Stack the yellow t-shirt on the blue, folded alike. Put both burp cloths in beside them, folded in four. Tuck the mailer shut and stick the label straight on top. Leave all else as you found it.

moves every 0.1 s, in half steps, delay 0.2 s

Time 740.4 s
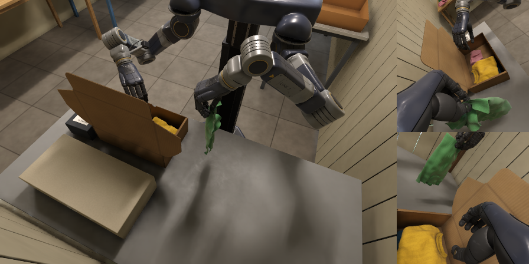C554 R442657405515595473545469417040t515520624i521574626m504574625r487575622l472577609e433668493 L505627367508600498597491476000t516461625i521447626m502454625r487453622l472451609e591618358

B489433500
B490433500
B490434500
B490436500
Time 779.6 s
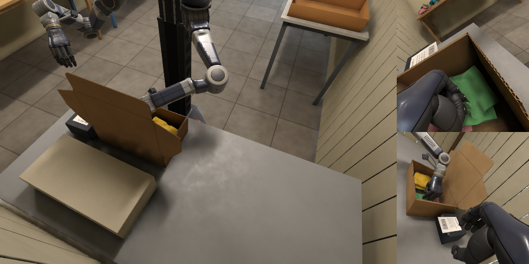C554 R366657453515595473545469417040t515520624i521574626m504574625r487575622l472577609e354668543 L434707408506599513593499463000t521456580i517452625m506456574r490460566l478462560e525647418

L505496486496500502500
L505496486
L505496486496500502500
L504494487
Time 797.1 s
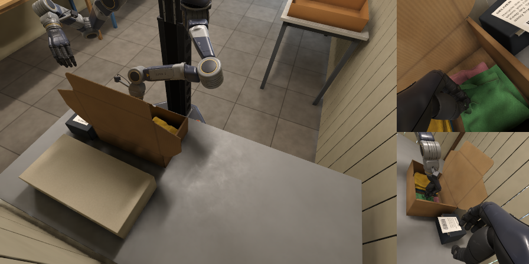C554 R366657453515595473545469417040t515520624i521574626m504574625r487575622l472577609e354668543 L434704407506599513539486591000t514454623i521449626m505453625r487453622l472451609e518634412

L499496489
L498496490496500502500
L497496489
L497496489496500502500
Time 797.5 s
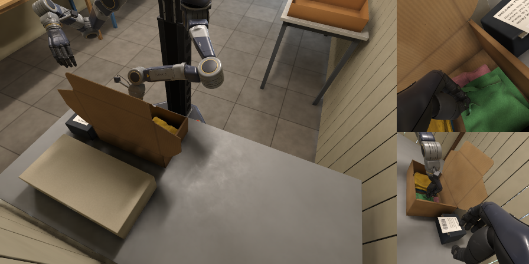C554 R366657453515595473545469417040t515520624i521574626m504574625r487575622l472577609e354668543 L433704404505599510540489591000t514454623i521449626m505453625r488453622l472451609e519634412

L498498490
L500500492499500501500
L498502493499500501500
L498502493t501501500i500502499m499497500r500496500l500496500
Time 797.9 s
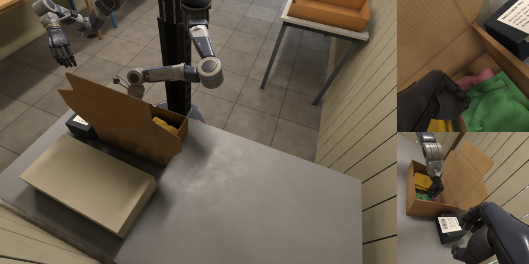C554 R366657453515595473545469417040t515520624i521574626m504574625r487575622l472577609e354668543 L432704401504600509540490591000t514454623i521449626m505453625r488453622l472451609e518634412

L498502493499500501500t500502500i501501499
L498500493496500502500t502486494i499512496m500505498r500501500l500499500
L500500492t503474487i498518493m501510496l500503500
L500502492t505466481i497523489m501511494
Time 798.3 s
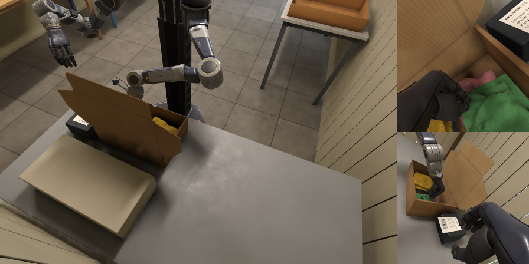C554 R366657453515595473545469417040t515520624i521574626m504574625r487575622l472577609e354668543 L432704399503600507540492591000t515456624i522448626m504451625r487450622l472448609e518634412

L498500496499500501500m501510494
hold
hold
Lt505469482
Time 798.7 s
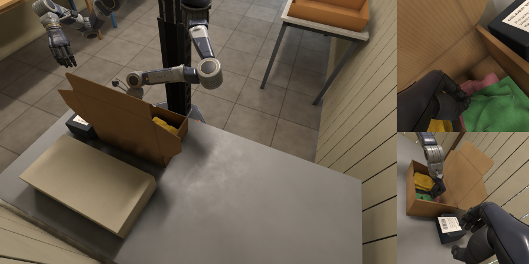C554 R366657453515595473545469417040t515520624i521574626m504574625r487575622l472577609e354668543 L431704398503600506540493591000t515453623i522449626m505453625r488453622l472451609e518635412

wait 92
L503496503500502500500
L504482504499510501500e510482498
L506464508496518502500e521468497
L508456509496522502500
L506458511497524503500
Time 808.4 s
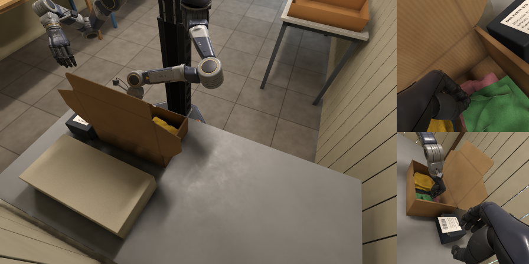C554 R366657453515595473545469417040t515520624i521574626m504574625r487575622l472577609e354668543 L431702399502600505545494589000t515453623i522449626m505453625r488453622l472451609e520631411

L505466510497526503500
L505474507499530501500t501497499i499504498m499499499r500496500l500496500
L505478507499532501500t500499499i499503499m498498499
L506480508499530501500i500504499e524474506
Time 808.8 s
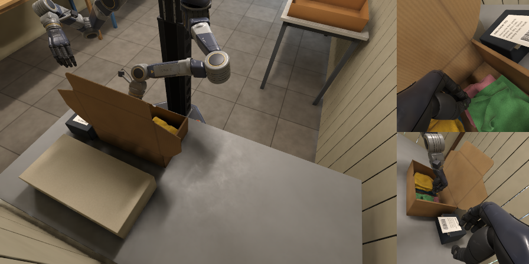C554 R366657453515595473545469417040t515520624i521574626m504574625r487575622l472577609e354668543 L432693401502600502564497577000t515453623i522448626m505452625r488452622l472451609e526626412

L505480510499530501500t500499499i500504499m499499500e520468505
L505478510499532501500t500501500i500503499
L505478510499532501500t500500499
L503480508500532503500
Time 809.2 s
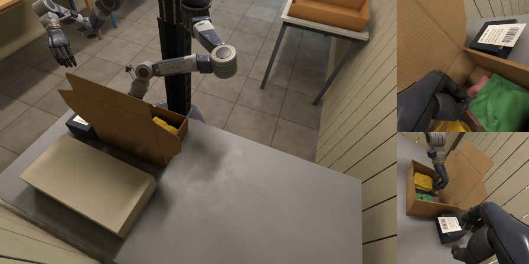C554 R366657453515595473545469417040t515520624i521574626m504574625r487575622l472577609e354668543 L433689402501600501581499559000t514455623i523448626m503450625r488449622l472448609e531619414

L505480507501532501500
L505480507499528501500
L503488505499518501500
Lm501500500
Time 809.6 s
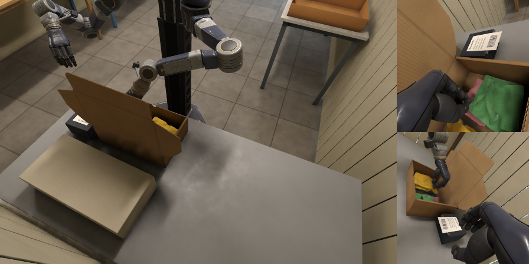C554 R366657453515595473545469417040t515520624i521574626m504574625r487575622l472577609e354668543 L434684404500600500592500539000t514457623i522450626m503450625r488449622l472447609e535615415

L501498501m501501500
hold
Lt500499499i500498501
Lt512492498i502483503m500497502r500499500
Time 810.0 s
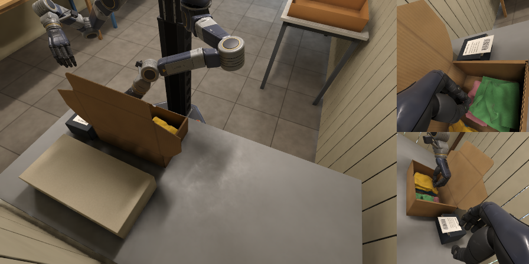C554 R366657453515595473545469417040t515520624i521574626m504574625r487575622l472577609e354668543 L434684404500600500593500536000t514457623i522450626m504450625r488449622l472447609e535615415

Lt533482491i505452501m499469508r498486504l498494501
Lt543469478i508428485m499429500r495453503l490475501
Lt534461466i503430470m500414480r495426488l486453493
Lt509458460m502438474r498428473l491446481
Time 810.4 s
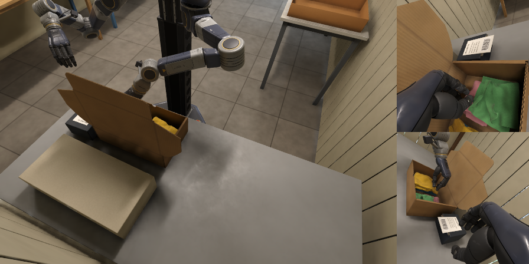C554 R366657453515595473545469417040t515520624i521574626m504574625r487575622l472577609e354668543 L434684404500600500593500536017t547440614i528401626m503414634r485430627l468438611e535615415

Lt495470471i498481484m502470479r500456474l495461479
Lt492485485m501492493r501489492l497483488
Lt497497499i496506506m500506505r500500501l499493494
Lt500511508i491537524m499545520r501523515l501506504
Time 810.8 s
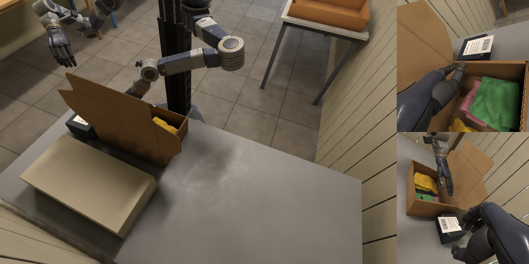C554 R366657453515595473545469417040t515520624i521574626m504574625r487575622l472577609e354668543 L434684404500600500593500536027t555398574i527359600m504352608r483361603l457383591e535615415

Lt494527513i490570527m500588502r504572511l508538514
Lt482540509i494576514m502588463r507593475l517571496
Lt469545496i499554500m502552453r506567449l517565468
Lt477531494r503524455l504536458
